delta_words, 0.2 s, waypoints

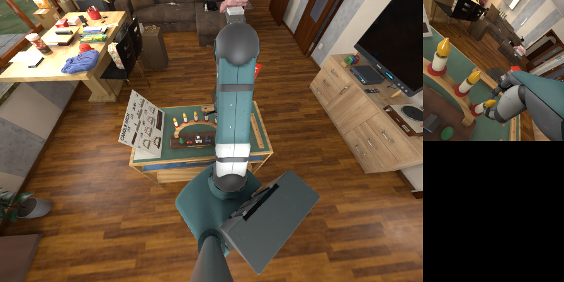R 35 706 587, 1 100 0, -3 0 100, 10, tips 13 29 124, 18 63 126, 7 45 70. Base. Camera 1709, 0 87 50, 100 0 0

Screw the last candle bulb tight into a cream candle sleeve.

R right 0 tipleft 1 close 8t489506500i511495500m500500499 B500500500
